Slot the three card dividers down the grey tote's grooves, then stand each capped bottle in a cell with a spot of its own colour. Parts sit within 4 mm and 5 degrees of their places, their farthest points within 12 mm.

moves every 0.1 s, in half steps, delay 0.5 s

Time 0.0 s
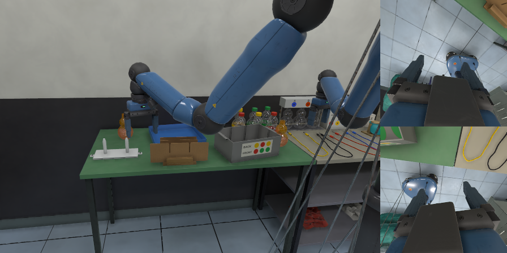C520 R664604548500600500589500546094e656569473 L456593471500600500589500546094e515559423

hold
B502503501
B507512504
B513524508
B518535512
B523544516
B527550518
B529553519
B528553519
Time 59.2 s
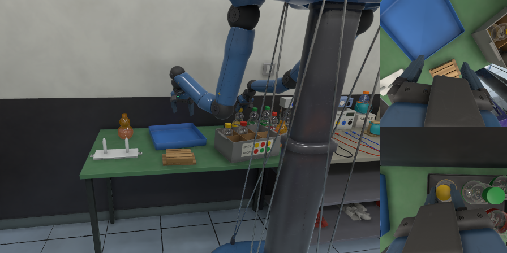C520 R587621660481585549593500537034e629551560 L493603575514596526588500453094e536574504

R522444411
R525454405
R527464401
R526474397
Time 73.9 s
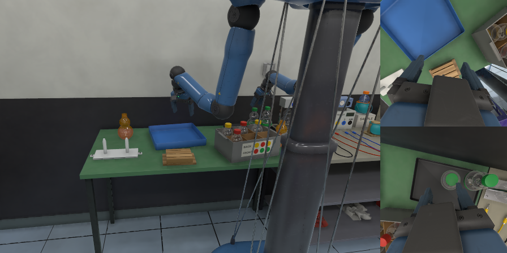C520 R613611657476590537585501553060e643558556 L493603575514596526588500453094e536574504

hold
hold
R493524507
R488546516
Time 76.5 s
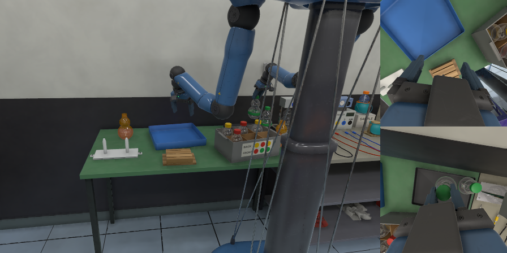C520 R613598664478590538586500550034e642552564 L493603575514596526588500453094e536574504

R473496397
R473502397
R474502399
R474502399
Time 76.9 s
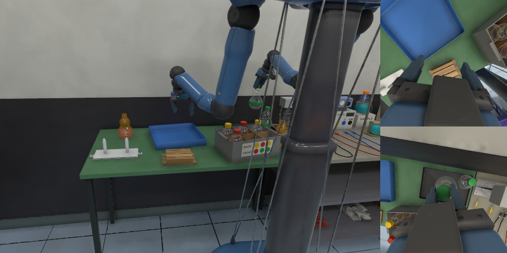C520 R611580654478590538586500550034e641556558 L493603575514596526588500453094e536574504

R474502399
R473502397
R471502397
R471502397
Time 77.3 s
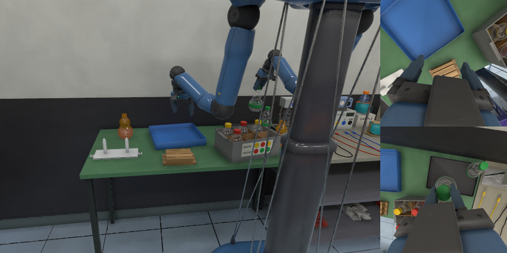C520 R605580631478590538586500550034e641565542 L493603575514596526588500453094e536574504

R474502399
R474502399
R474502399
R473500397
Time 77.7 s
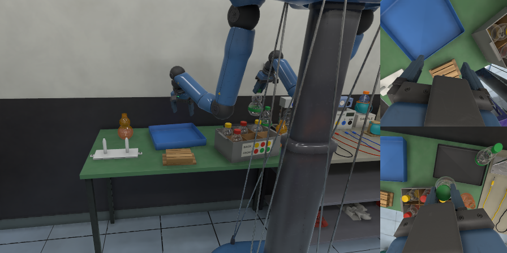C520 R599580609478590538586500550034e642571527 L493603575514596526588500453094e536574504

R474504401
R476526413
R481550432
R490556461
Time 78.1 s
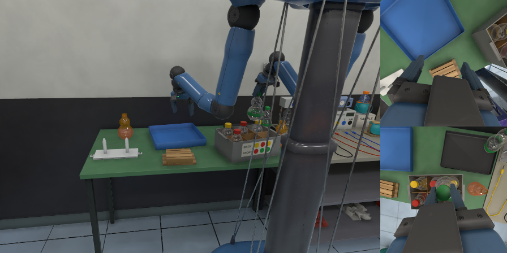C520 R594580589478590538586500550034e645574516 L493603575514596526588500453094e536574504

R498548488
R500528500
hold
hold
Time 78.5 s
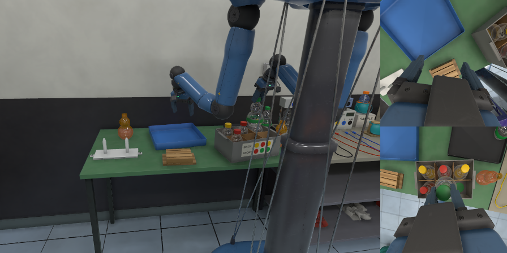C520 R589583569478590538586499550034e652575506 L493603575514596526588500453094e536574504

R500500498
R500502498
R502518500
R502536500
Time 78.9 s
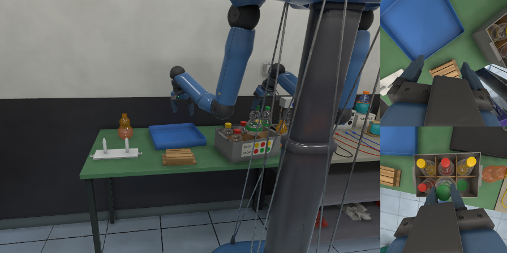C520 R588592566478590538586500550034e658575501 L493603575514596526588500453094e536574504

R500552500
R500564500
R500570498
R500570498
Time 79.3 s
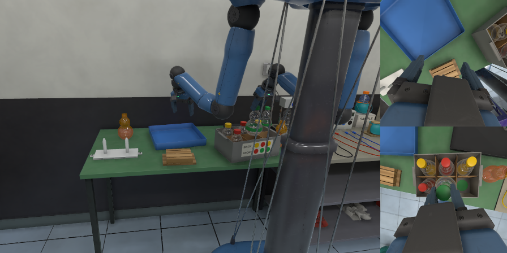C520 R588594566478590538586500550034e659575500 L493603575514596526588500453094e536574504

R502568500
R500562500
R500548500
R500532500
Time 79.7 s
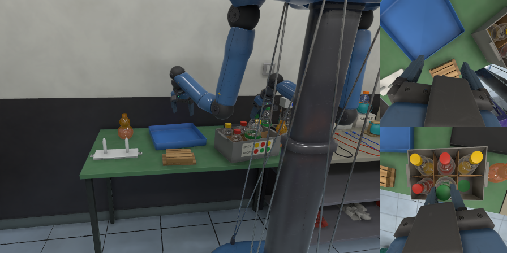C520 R588605566478590538586500550034e662575498 L493603575514596526588500453094e536574504

R502518500
R502510498500500500526
R500502498
hold
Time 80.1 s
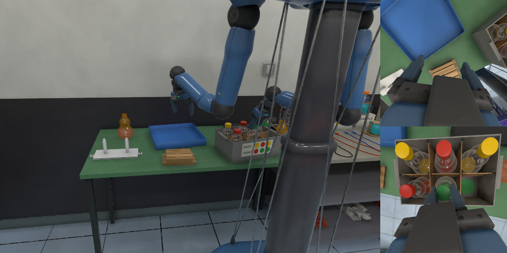C520 R588621566478590538586500550034e665574496 L493603575514596526588500453094e536574504

hold
hold
hold
hold
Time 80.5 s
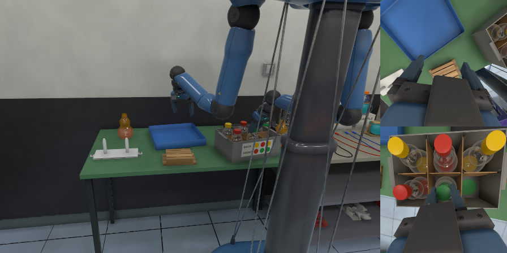C520 R588623566478590538586500550034e665574495 L493603575514596526588500453094e536574504

hold
hold
R500472500
R503448504
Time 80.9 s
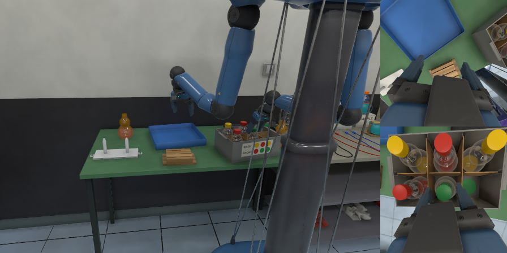C520 R588624566478590538586500550060e665574495 L493603575514596526588500453094e536574504

R512440526500504500500
R525446553500506500500
R534468575502508502500
R541490589504512501500
R544500594504512499500
R546500596502512500500
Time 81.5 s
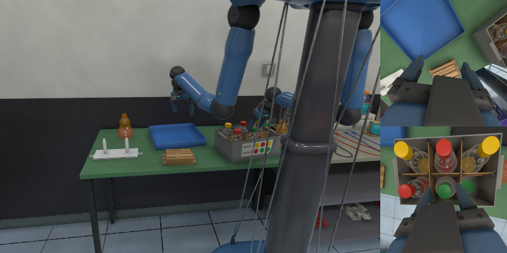C520 R589616566478590538587500550060e664574496 L493603575514596526588500453094e536574504

R544500596502512500500
R544502596504512499500
R544502594504512501500
R546500594504512501500
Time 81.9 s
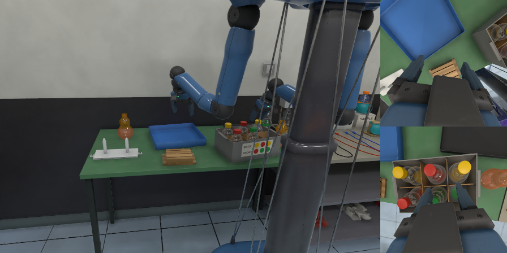C520 R595610581480589540589500545060e659575498 L493603575514596526588500453094e536574504

R546500594504512499500
R544500594504512499500
R544500594502512500500
R544500594502512500500
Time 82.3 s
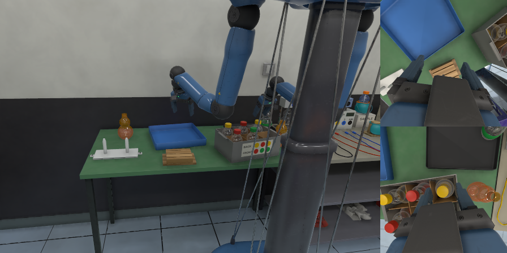C520 R605611602483589543593500537060e652575508 L493603575514596526588500453094e536574504

R544500594504512501500
R546500594504512501500
R546500594504512499500
R544498594504512499500
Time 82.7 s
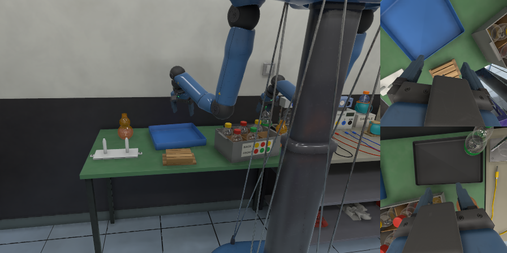C520 R615611623486587547596500528060e648573521 L493603575514596526588500453094e536574504

R541498593502512502500
R541500589502512502500
R532500570504510499500
R520498547502506500500
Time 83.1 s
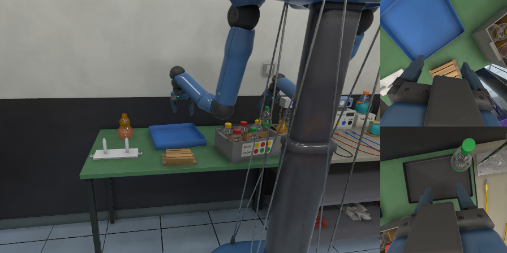C520 R627611647491586550598500518060e647566542 L493603575514596526588500453094e536574504

R510498523
R503498506
hold
hold
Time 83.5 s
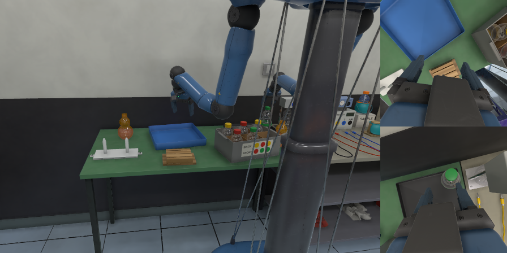C520 R635611665494585552599500511060e648559555 L493603575514596526588500453094e536574504

hold
hold
R504524512
R507546521
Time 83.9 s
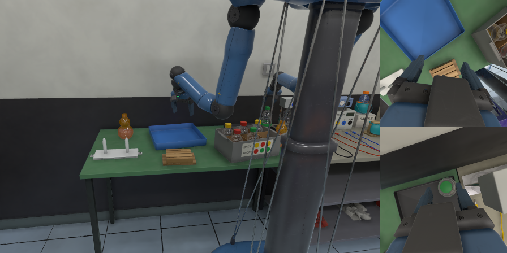C520 R638611672496585552600500508060e648554562 L493603575514596526588500453094e536574504

R506552515
R503546506502500500471
R500530502
R500512500500500500500
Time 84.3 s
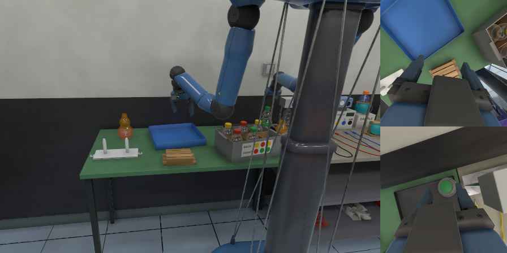C520 R638612672496585553600500508060e648554562 L493603575514596526588500453094e536574504

hold
hold
hold
hold
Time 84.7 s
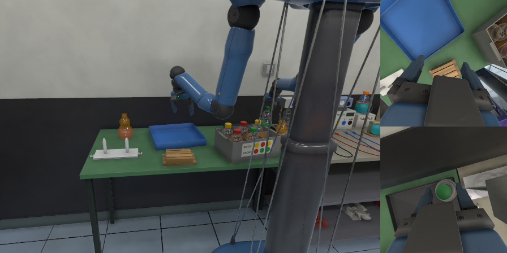C520 R639623675496585553600500508060e648549567 L493603575514596526588500453094e536574504

hold
hold
hold
hold
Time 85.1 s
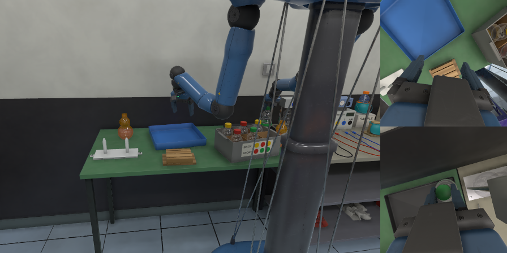C520 R639623675496585553600500508035e648548568 L493603575514596526588500453094e536574504

R500474500
R500444500
R500418500
R500402498
R500394500
R500394498
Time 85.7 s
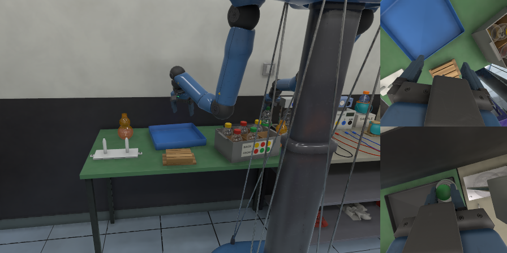C520 R639623675496585553600500508034e648548568 L493603575514596526588500453094e536574504

R496398490
R492406477
R485434446500498500500
R476464417500496500500
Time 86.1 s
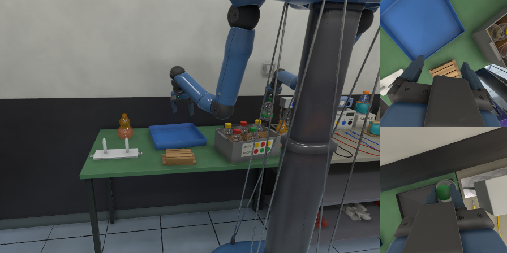C520 R639604675496585553600500508034e649552564 L493603575514596526588500453094e536574504

R472486401500496500500
R474496399500496500500
R472502399500496500500
R472502399500496500500
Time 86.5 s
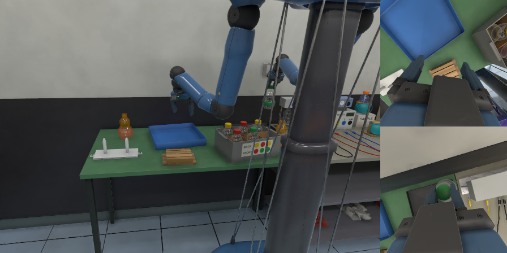C520 R638583671496585553600500508034e648553563 L493603575514596526588500453094e536574504

R472502399498494500500
R472502399498494500500
R471502397500496500500
R471502397500496500500
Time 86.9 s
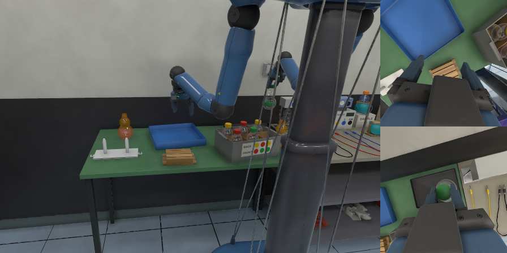C520 R632579649494585553599500511034e647563549 L493603575514596526588500453094e536574504

R471500397498496500500
R472500399498496500500
R472502399500494500500
R472502399500494500500
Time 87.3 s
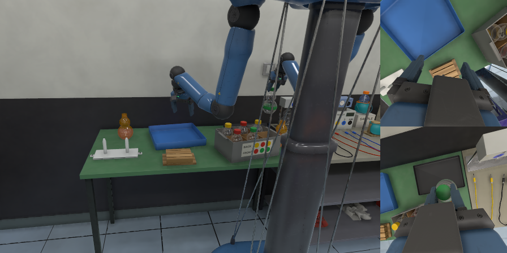C520 R626580627492585553599500515034e647570532 L493603575514596526588500453094e536574504

R471502397500496500500
R472506401500496500500
R476526413498496500500
R481548430498496500500
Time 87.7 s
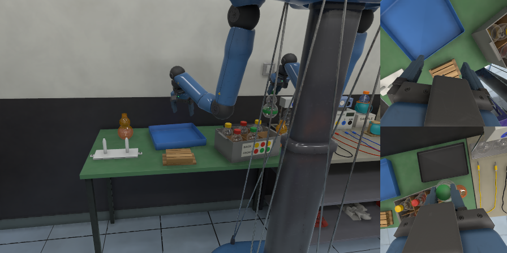C520 R620579604491585552598500518034e650574515 L493603575514596526588500453094e536574504

R488556461
R496550488
R498530500
hold
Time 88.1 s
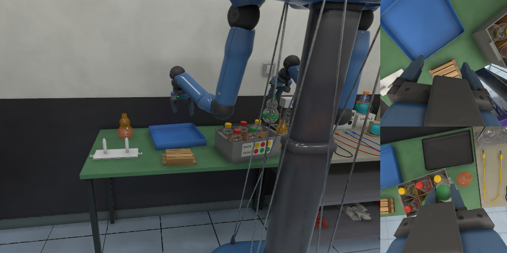C520 R614580582489585552598500521034e657575499 L493603575514596526588500453094e536574504

hold
hold
R502516498
R502536498
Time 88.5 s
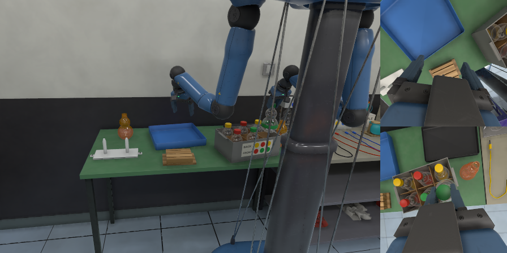C520 R612591575488585552597500523034e666573489 L493603575514596526588500453094e536574504

R500554498
R500564498
R500570498
R500572500
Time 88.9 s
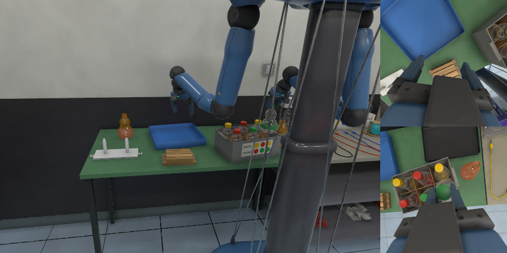C520 R612592575488585552597500523034e666573489 L493603575514596526588500453094e536574504

R500568500
R502562498
R500548498
R500532500
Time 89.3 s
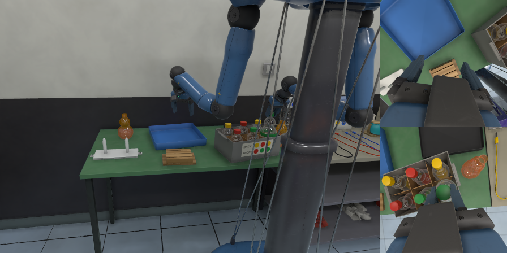C520 R612607575488585551597500523034e670572485 L493603575514596526588500453094e536574504

R500518500
R500508500500500500526
hold
hold
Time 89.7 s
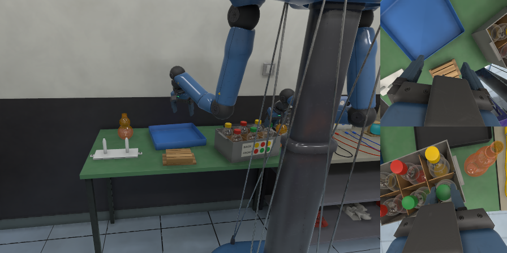C520 R612620575488585551597500523034e671571484 L493603575514596526588500453094e536574504

hold
hold
hold
hold
